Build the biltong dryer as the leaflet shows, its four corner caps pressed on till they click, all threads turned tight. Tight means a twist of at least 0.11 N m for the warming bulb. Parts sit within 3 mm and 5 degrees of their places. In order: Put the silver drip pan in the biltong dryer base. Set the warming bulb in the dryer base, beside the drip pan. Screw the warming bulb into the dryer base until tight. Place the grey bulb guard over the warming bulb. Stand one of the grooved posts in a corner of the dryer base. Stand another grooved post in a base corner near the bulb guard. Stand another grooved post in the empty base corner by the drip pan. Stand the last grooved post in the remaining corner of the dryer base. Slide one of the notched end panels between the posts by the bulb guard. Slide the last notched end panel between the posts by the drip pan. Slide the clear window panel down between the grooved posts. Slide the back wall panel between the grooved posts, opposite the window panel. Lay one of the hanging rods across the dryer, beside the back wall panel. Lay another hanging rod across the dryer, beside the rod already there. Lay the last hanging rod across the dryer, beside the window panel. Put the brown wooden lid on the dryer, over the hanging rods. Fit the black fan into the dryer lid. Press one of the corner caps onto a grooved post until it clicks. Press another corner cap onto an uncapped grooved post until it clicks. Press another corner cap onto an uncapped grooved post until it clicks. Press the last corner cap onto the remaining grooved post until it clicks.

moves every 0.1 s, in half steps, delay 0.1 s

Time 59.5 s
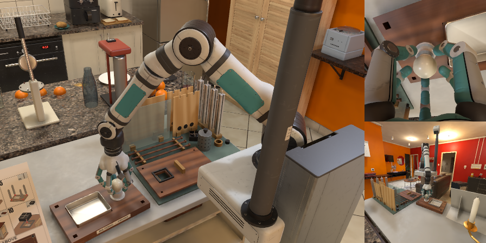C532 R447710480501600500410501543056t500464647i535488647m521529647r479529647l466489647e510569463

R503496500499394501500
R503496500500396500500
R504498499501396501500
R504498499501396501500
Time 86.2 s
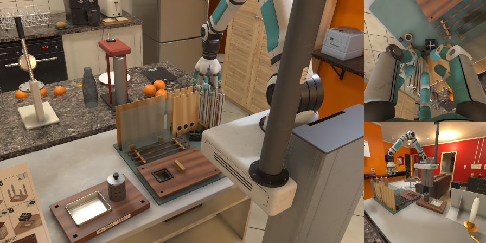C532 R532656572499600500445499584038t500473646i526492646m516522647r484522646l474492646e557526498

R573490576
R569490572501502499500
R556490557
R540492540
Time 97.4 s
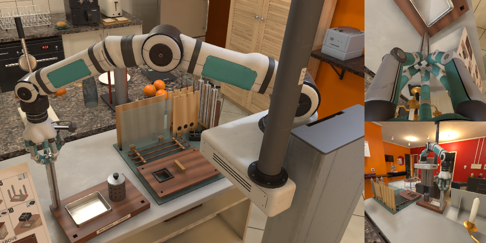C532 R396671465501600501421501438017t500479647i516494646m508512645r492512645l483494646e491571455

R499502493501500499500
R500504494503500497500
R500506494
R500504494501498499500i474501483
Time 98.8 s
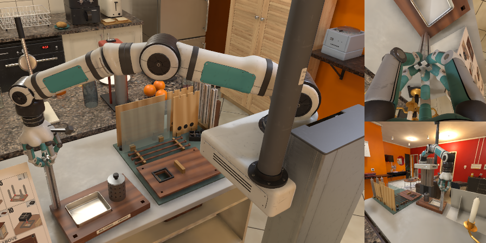C532 R394673464503600502422504438017t500479646i516495646m508512645r492512645l483494646e489576454

Ri500499500m501500500r499500500l500499500
Ri501500500m501500500r499500500l500499500
Rt500500499m501501500r499501500l500500499
Rt500498499i502499499m502502499r498502499l498499499
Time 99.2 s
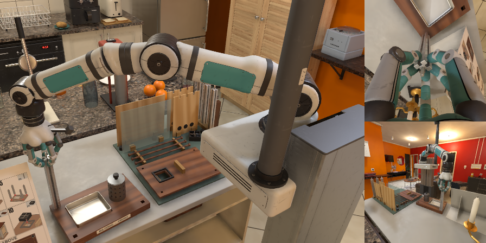C532 R394673464503600502422504438021t500476647i518494646m508513645r492513646l481494646e489576454

R506498500499500501500t500496499i505498499m506506500r495506500l495498499
Rt500496500i506497500m507507501r494507501l494498501
R504496499t500498500i505498501
Rt500501500i502499501l498500501
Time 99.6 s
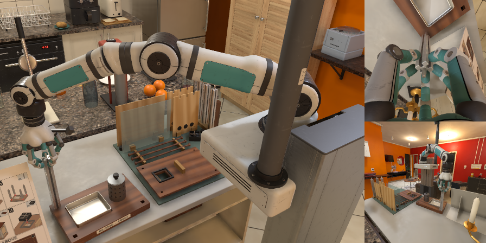C532 R395673464503600502421503438031t500472646i522493645m513518645r488518645l478492645e489575454

hold
Rt500502500
hold
hold
hold
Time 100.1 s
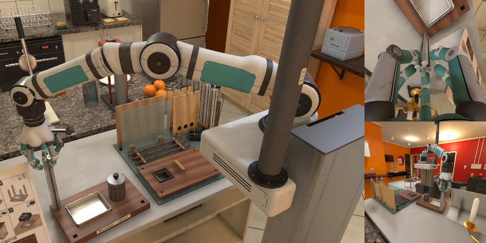C532 R394673464503600502421503438036t500474646i525492646m515521646r485521646l475492646e489575454

R506494500
R506474500
R506450500t500499500i501500500m501501500r499501500l499500500
R508436503500502500500
R514438509500506500500
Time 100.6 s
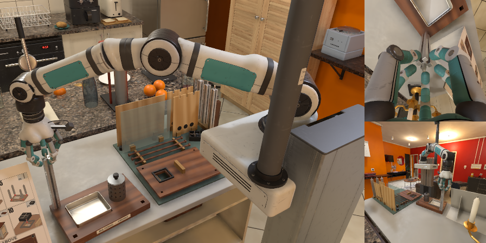C532 R395668464503600502421503438036t500474646i525492646m516521646r485521646l475492646e490572454

R527452521500510500500
R542466534500514500500
R559476551500518500500
R573480565500522500500
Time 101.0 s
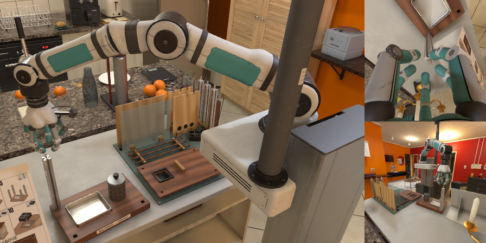C532 R400658468503600502417503444038t500473646i525492646m516522646r485522646l475492646e494561456

R582486571500526500500
R585490574500526500500
R585494574500526500500
R585494574501526499500
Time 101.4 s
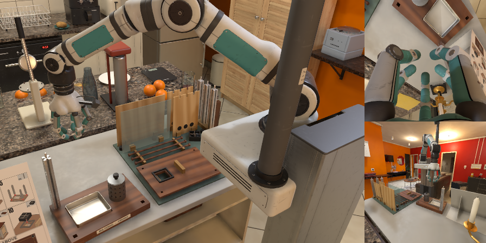C532 R416655483502600501409502460038t500473646i525492646m516522646r484522646l475492646e504546463

R585496574501526499500
R583498575500526500500
R583498575501524501500
R585498574501524501500
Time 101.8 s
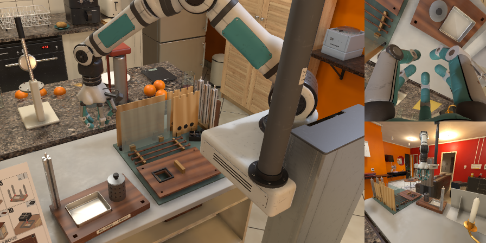C532 R433655500502600501402502478038t500473646i525492646m516522646r484522646l475492646e513537469

R585498574500526500500
R585500574501526499500
R583500575501526499500
R585500574500526500500
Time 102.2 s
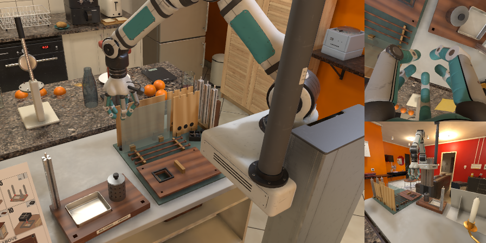C532 R451655516502600501400502497038t500473646i525492646m516522646r484522646l475492646e522531476

R585502574500526500500
R585502574500526500500
R582500574500526500500
R582500574503524500500
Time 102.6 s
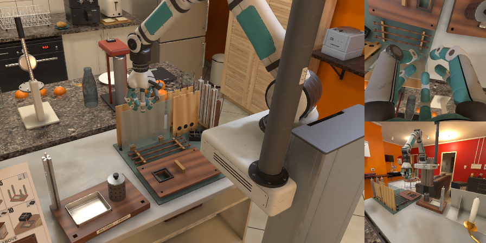C532 R469656532501600500401501517038t500473646i525492646m516522646r484522646l475492646e530528483

R583500575503524500500
R585500574500526500500
R585500574500526500500
R583500575500526500500
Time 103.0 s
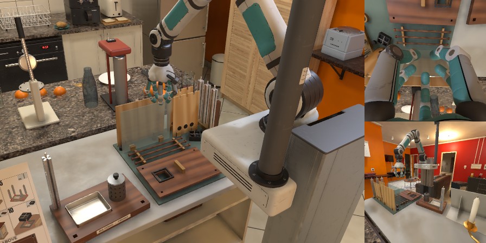C532 R486656549501600500406501535038t500473646i525492646m516522646r484522646l475492646e537528490

R583498575501526499500
R583498575501526499500
R583498575501526501500
R583496575501526501500
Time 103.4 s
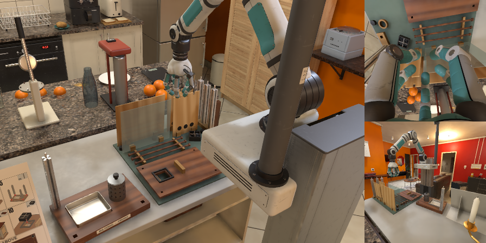C532 R504657565501600500415501553038t500473646i525492646m516522646r484522646l475492646e544530497

R585496574500526500500
R582496574501524499500
R580496575503524500500
R580494575501526501500
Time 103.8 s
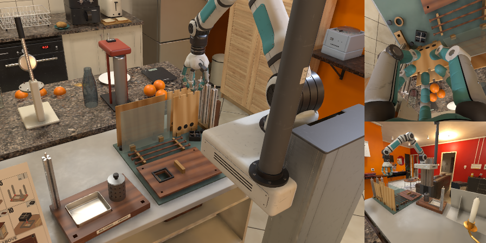C532 R521656582500600500427500568038t500473646i525492646m516522646r484522646l475492646e552533505

R582492574500526500500
R578492569500524500500
R562492557503520500500
R544494541503514500500
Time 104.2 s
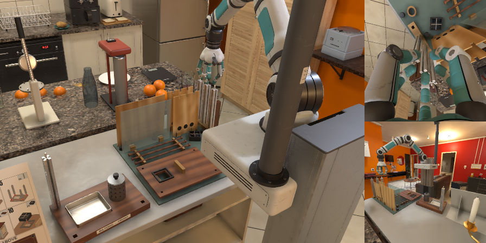C532 R538655598500600500441500581038t500473646i525492646m516522646r484522646l475492646e559539513

R523494520
R507496504500502500500
hold
hold
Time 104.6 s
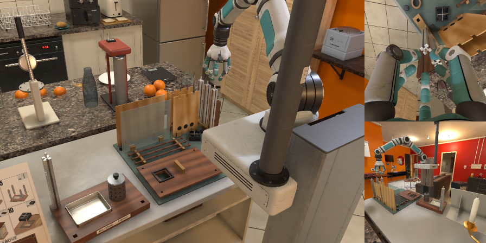C532 R544654604499600500446499584038t500473646i525492646m516522646r484522646l475492646e562542516

hold
hold
hold
R500498497
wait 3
R500520497
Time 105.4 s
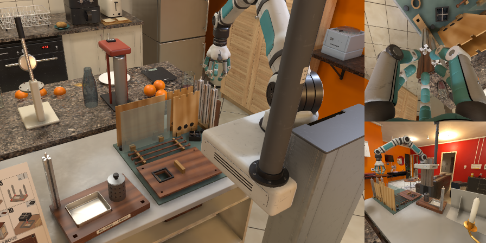C532 R544654604499600500446500584038t500473646i525492646m516522646r484522646l475492646e562542516

R499544496501500499500
R499564496
R499568496
R500560497500498500500
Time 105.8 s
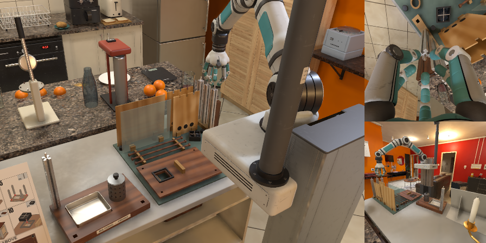C532 R543663604500600501446500584038t500473646i525492646m516522646r484522646l475492646e561546518

R500542497
R501522496500500500500
hold
R501498499
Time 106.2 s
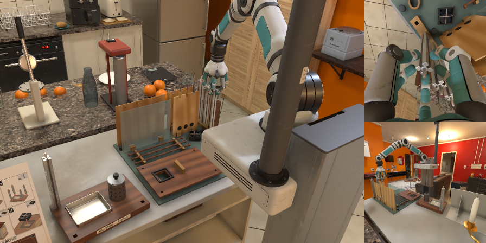C532 R543673603500600500446500584038t500473646i525492646m516522646r484522646l475492646e560551521

Rt500501500i499500500m499499500r500499500l501500500
Rt500504500i496501500m497497500r502496500l504501500
hold
R501496499t500504500i496502500m497497500r503496500l505501500
Rt500504500i495502500m498496500r503496500l505501500
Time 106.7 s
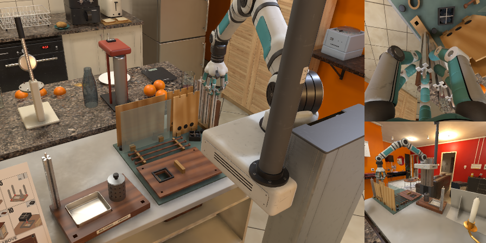C532 R543673603500600500446500584032t500476646i523492647m514520646r486519646l477493647e560551522

Rt500504500m498496500r503496500l505502500
Rt500504500i495501500m498496500r503496500l505502500
Rt500499500i495502500m499500500r500500499l501500500
Rt500507496i490503494m494491494r507491494l511503494
